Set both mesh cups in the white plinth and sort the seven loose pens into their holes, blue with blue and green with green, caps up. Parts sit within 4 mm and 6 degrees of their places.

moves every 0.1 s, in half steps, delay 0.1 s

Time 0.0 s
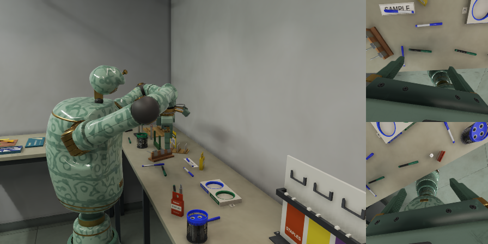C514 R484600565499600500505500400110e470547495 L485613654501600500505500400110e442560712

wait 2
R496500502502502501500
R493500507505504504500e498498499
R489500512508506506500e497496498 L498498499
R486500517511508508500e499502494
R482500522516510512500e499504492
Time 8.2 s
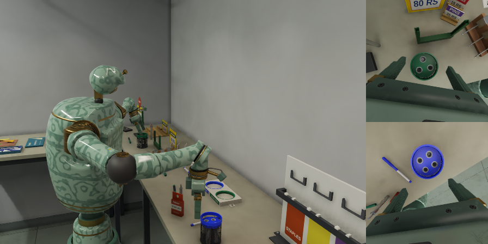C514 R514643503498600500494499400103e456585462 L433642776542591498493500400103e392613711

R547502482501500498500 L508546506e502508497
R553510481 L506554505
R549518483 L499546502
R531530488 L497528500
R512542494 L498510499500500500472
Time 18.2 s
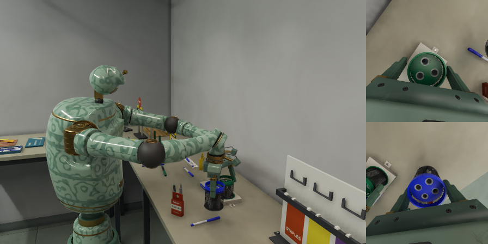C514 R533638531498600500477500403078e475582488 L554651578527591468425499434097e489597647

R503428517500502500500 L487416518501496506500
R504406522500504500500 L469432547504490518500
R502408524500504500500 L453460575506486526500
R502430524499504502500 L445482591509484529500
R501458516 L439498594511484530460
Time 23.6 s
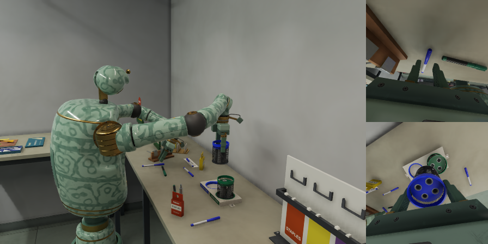C514 R546614593498600499512500401078e512567531 L469664687451587489522499402031e429590704

R489580546501506498500 L501518498
R489586536501506498500 L498506499500500500477
R490590527500508500500
R494578518500508500500
R497560510 L500498500
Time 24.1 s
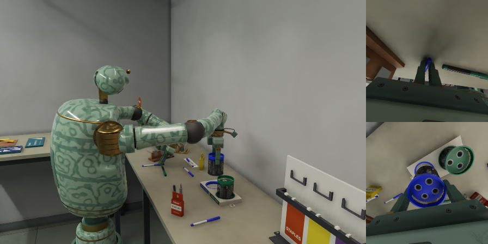C514 R543636605498600499506499400078e511579541 L469669687451587489522499402010e430593703

R499544502501502498500
R498536499
R498532499
R499526502
R498524499
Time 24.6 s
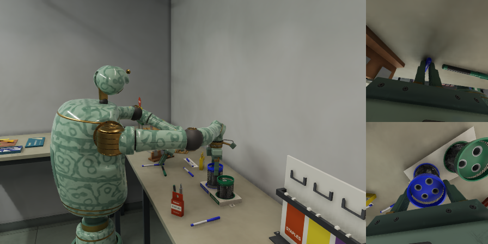C514 R542649607498600499503500400078e510587543 L469669687451587489522499402010e430593703

R498520499
R498514499
hold
hold
hold
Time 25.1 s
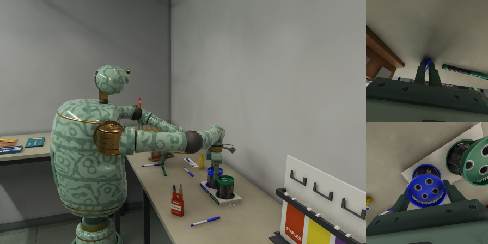C514 R542654607499600500503500400078e510590543 L469669687451587489522499402010e430593703

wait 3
L500498497
hold
L498500499
hold
R500500500500500500518
hold
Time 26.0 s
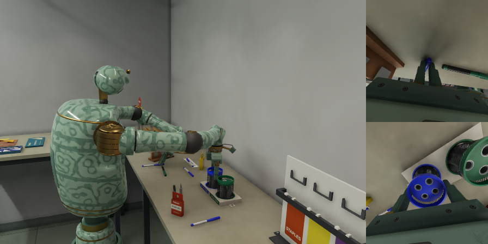C514 R542654607499600500503500400078e510590543 L469669686451587489522499402010e430593703

hold
hold
R498474499 L501484498501500498500
R498430499 L504460495501500496500
R498406486499498504500 L512438487498502486500
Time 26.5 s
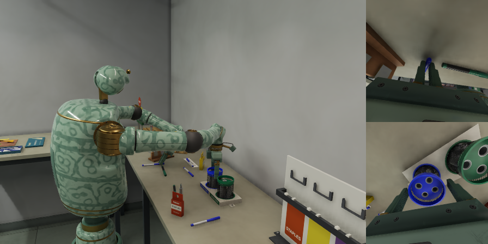C514 R542650607499600499503500400096e510589543 L469667686452587489522499402010e430592703

R493412465496492509500 L526426474497502473500
R493432438493488513500 L540422462497502466500
R491454413493486517500 L548426453497504463500
R488476397493486520460 L553432447497504463500
R487496392493486520460 L556436442497504463500
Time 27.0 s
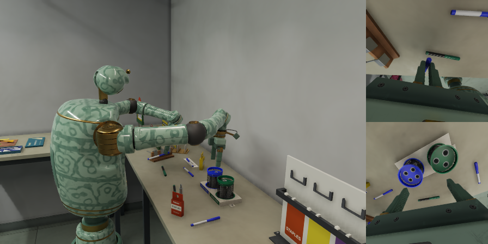C514 R541631591489599495513496401095e513577533 L479647677478597488517492402010e424583707

R488512390493486520460 L560440440499504464500
R488524393494486518475 L562446438500504463500
R487534395494486518500 L563450437500506463500
R486540396495486521500 L563450437500504463500
R486546399495486521500 L565452434501504461500
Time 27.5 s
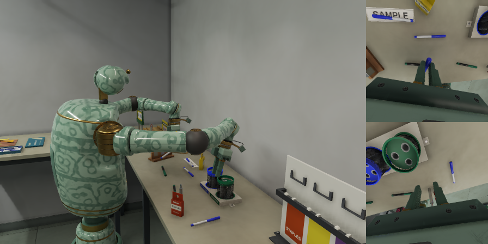C514 R537638560471595487528495404031e512581508 L497630659516598488509487401010e429578705

R490550404496486519500 L566456432502504462500
R488556410496486519500 L565458434502504462500
R489562416496486519500 L568460433502504462500
R490562431497488518500 L568464433502504462500
R494556454498492513500 L569466431504504461500
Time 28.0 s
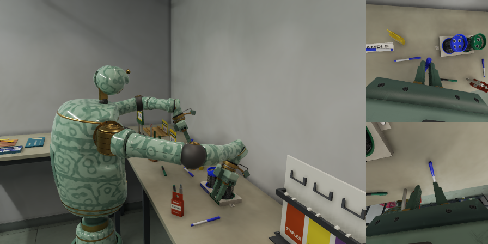C514 R535653536456588480541499409031e509590497 L516619640548587489500488401010e440578698

R496538475500494507500 L560470437505502466500
R497516490499498502500 L549478449504502474500
L531486468501502481500
L511494488
R499498502500500500500
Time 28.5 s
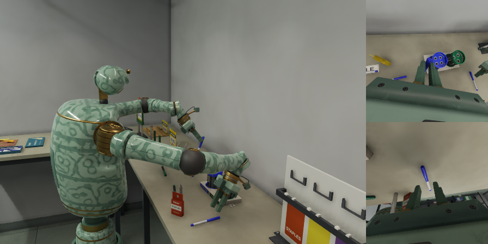C514 R534659533454586478543500410031e509593497 L527613629565575490496491401010e448579691

L499500502501500498500
hold
hold
R500522500 L513496485500500493500
R500544500 L529492469503500485500
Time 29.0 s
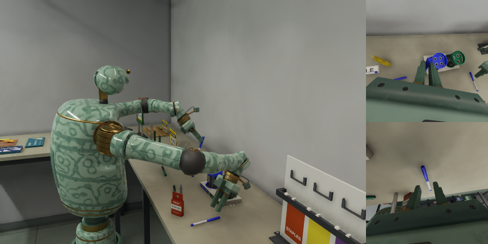C514 R534659533454586478543500410031e509593497 L528613629566574491496491400010e448579691

R500550500 L543488454505500479500
R500544500 L551484446504500474500
R497526500 L554488443504502471500
R497508500500500500476 L550496447505502472500
R498502499 L534510463505500476500
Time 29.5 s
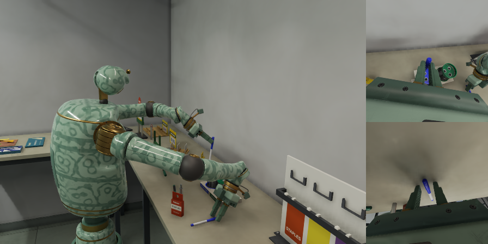C514 R534670533454586478543500410016e508600500 L542611614582557493494497400010e459584679

L518522478503500482500
L506534492
L501540498e498520499
L499534502
L497528500
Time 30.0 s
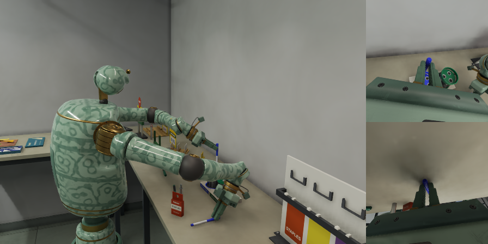C514 R534670533454586478543500410010e508600500 L545619611586550494494499400010e460591676

L498524499
L500528500
L499546502
L497564500
L498566499e496534492
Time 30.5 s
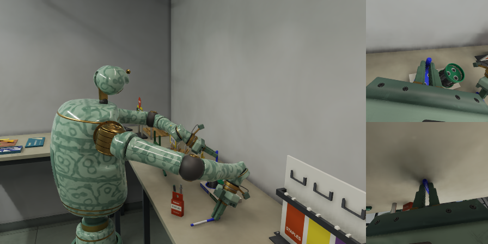C514 R534670533454586478543500410010e508600500 L545629612586550494494499400010e459596676

L498554499
L498536499
L498520499
hold
hold
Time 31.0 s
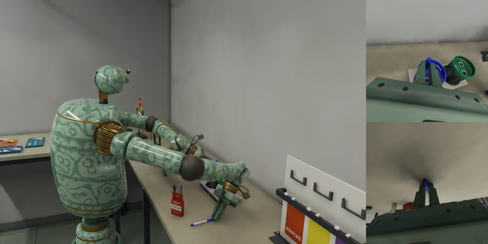C514 R534670533454586478543500410010e508600500 L545640611586550494494498400010e458603674

L499500502500500500509
hold
L500500500
hold
R500496500 L497492498
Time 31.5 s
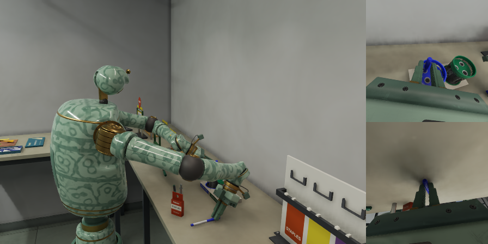C514 R534670533454586478543500410010e508600500 L545640612586550494494498400019e458604674

R500476503502500497500 L486452499
R500452507506498495500 L475418504502500501500e502452521
R502438521517496490500 L467432511513502507500
R505436533525494486500 L466466520525504513500
R508438540528494481500 L462490525530506517500
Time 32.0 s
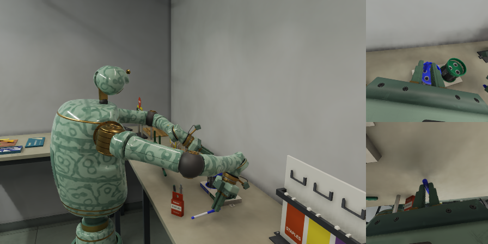C514 R535659537459590485545505411010e508595496 L539627613585553496492505400019e458596678

R509438546531492481500 L457500528530506519514
R508438550530492479500 L455504529530508519500
R508440550528492478500 L457506528529510521500
R510442551528492478500 L456510530531510522500
R509442553528492478500 L456512527530510524500e498464503
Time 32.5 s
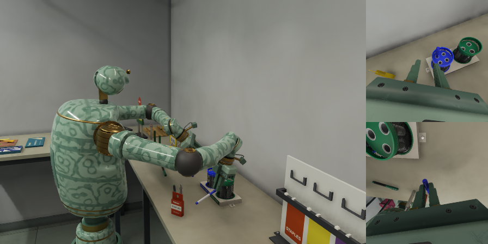C514 R537643550478597509554519418010e506590488 L528628621574567507482530406033e457586681

R510442554526492477500e496500492 L456514527528510523500e496466505
R510442554526494474500 L455516529527510524500
R509444556526492474500 L456518530526512526500
R511444557524492473500 L457516528524512525500
R510444559524492473500 L456516527524512525500
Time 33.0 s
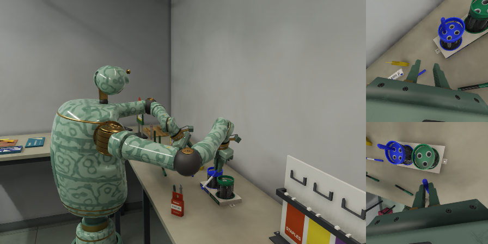C514 R540627565499595532565525428010e505589486 L516633628559579519463547420033e456579683

R508444560524494473500 L456516527524514525500
R510446561523494472500 L457518526523514526500
R510450561521494471500 L457520526522514528500
R507460552518496476500 L457520526519516528500
R505470538513496482500 L457520526519516528500
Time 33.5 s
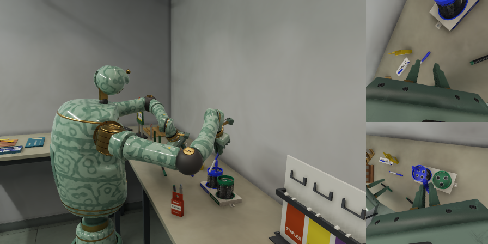C514 R543613582520583551575520437010e506590489 L504638635542586529441550437033e455575684

R502484521507498490500 L458520524517514527500
L460520525516514529500
L460522525515516531500
L458524524515516531500
L458524524512516531500
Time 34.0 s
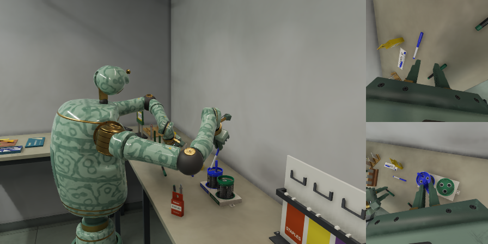C514 R544610586524580555577519439010e507590491 L493644642523590538420539455033e454574685

L459524522512516531500
L460526521512516531500
L463528520509516531500
L463530520507516532500
L467532518507514532500
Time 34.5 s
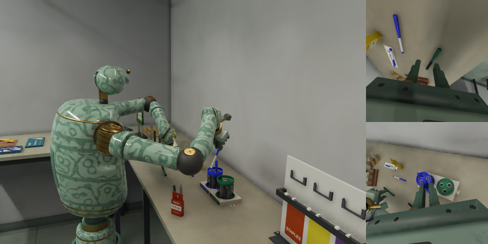C514 R544610585524580555577519439010e507591491 L482652648503589545405517472033e454576685

L476530512506512526500
L485522507503510520500
L493512503502506511500
hold
hold
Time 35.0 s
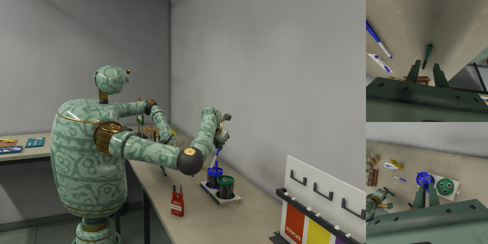C514 R544610586524580555577519439010e507591491 L478658651490587549402499482033e455580683

hold
R501502516506498492500 L497522500
R505504533510496483500 L497544500
R508506547515496476500 L499550502
R509508556518498471500 L500542500
R510510559519498467500 L498524499500500497500e497526500
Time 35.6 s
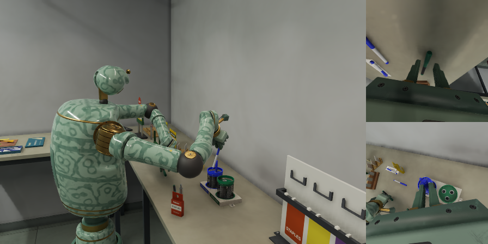C514 R545611592531573561580514442010e507595493 L478665651490587549402499481033e456586683

R506512556519496467500 L498510499500500497476
R505512541514498473500
R504516522508500481500
R500526510505500489500
R498536503
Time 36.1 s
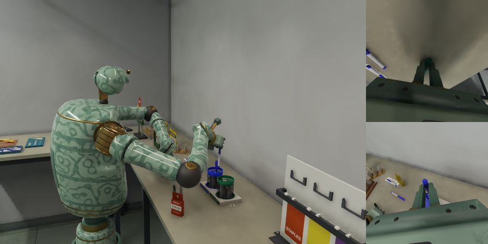C514 R547615604546554571583501445010e506606498 L478669651491587549402500481013e455590683

R498534499
R498528499
R498526499
R500528500
R500546500
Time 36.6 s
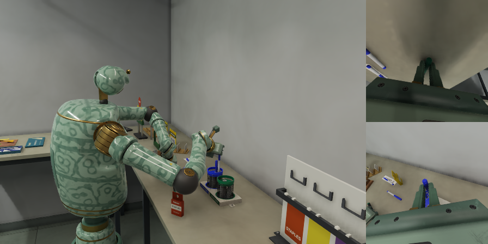C514 R547624605547552572583500445010e503612497 L478669651491587549402500481013e455590683

R498566499
R498564499
R498554499
R498536499
R500518500
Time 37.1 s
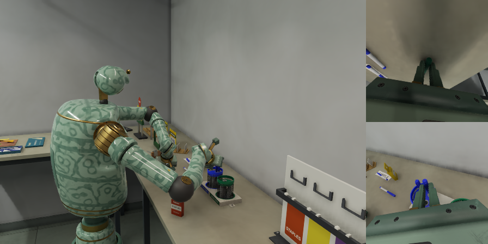C514 R547640605547552572583501445010e499620497 L478669651491587549402500481013e455590683

R499508502
hold
R498498499
hold
hold
hold
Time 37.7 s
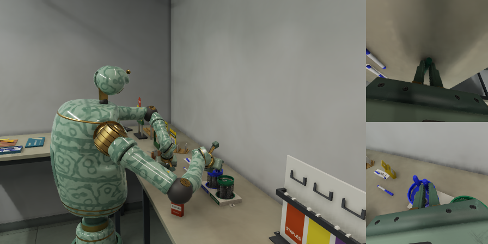C514 R547642605547552572583501445010e499620497 L478669651491587549402500481013e455590683

hold
hold
hold
R498498499500500500509
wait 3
R496474495 L501484498
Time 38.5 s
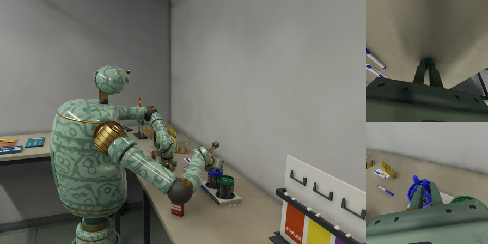C514 R547641605547552572583501445019e499620497 L478669651491587549402500481013e455590683

R489430485 L502460497497498498500
R475422480493498500500 L508436489490496490500
R458450482480494500500 L521420478483496483500
R446482483470492501500 L532414469476494478500
R438506480464490501500 L541416463472492477500
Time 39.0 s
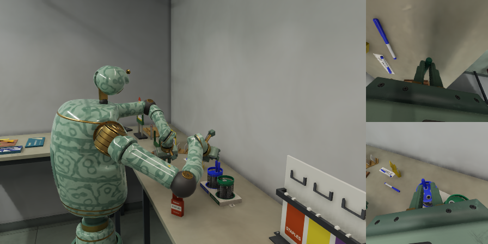C514 R538628600545560566585493448019e503611494 L482651647501593538403510477013e452578687

R435518478463488503514 L546418457472492477500
R435524478465486504500 L549422452472492477500e492480504
R436528479465486504500 L555426448471492479500e497490500
R435532480464484506500 L559432446471492479500
R435536480465484507500 L561436443470492481500
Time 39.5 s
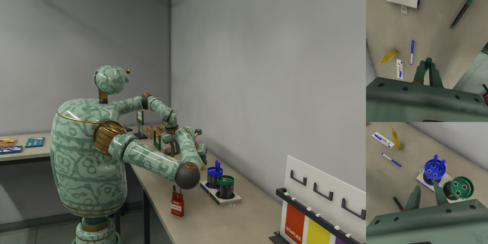C514 R523634594537578550591481462033e505605496 L495632635516598515408521467013e450573689

R438536480465484507500 L565438441470492481500
R439536478465484507500 L566442439470492481500
R441538480466482510500 L567444437467492481500
R442542481467482511500 L568448436467494481500
R445544480467482511500 L570450434468494482500
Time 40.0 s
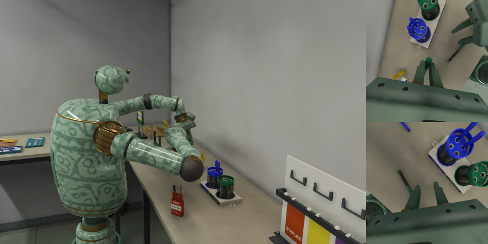C514 R505645588524594525597479486033e509601505 L515614617535593486415524452013e455573683

R448546480469482512500 L572454431467492484500
R450548481471482513500 L575460431466492485500
R460546484473482513500 L567468437469494488500
R475538490480486510500 L553478450475496490500
R486526495487492508500 L535488466484498491500
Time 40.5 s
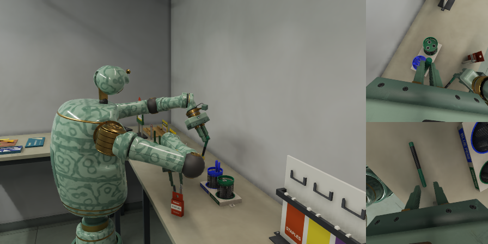C514 R494657583512599504599488505033e510602512 L532604601545582465421519442013e461577674

R492512497 L513496485
L500500497498500499500
hold
hold
L500500500500500500500
R500502500500500500493 L501496498498500499500
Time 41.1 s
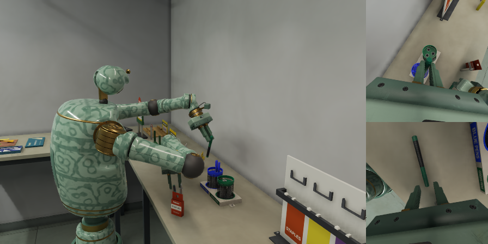C514 R493659583509600500599491508033e510603514 L535603598548579461422518441013e463579672

R499520502 L510480490492498497500
R499540502 L522464476486498495500
R500548500 L543466457480498493500
R501544498 L561480443476496492500
R500528497 L564506438474496491500
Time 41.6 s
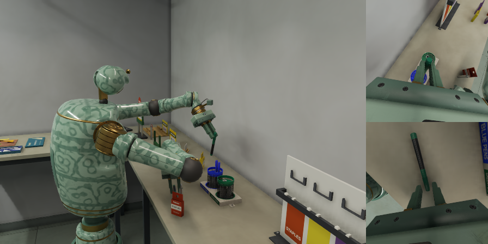C514 R493666583509600500599491508026e508608514 L541598593550573454423514438013e465579667

R498510499501500498483 L561530443473498490500
R499502502 L548552453471498492500
L535566466471496492500
L522560479477498494500
L509546491486498495500
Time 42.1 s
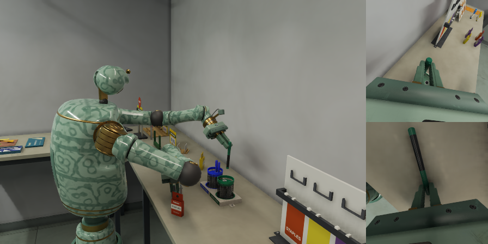C514 R493670583510600500599490508013e507611514 L556607579556556439425503434013e469593654

L501542498492498497500
L500542500
L500536500
L498528499
L497524500
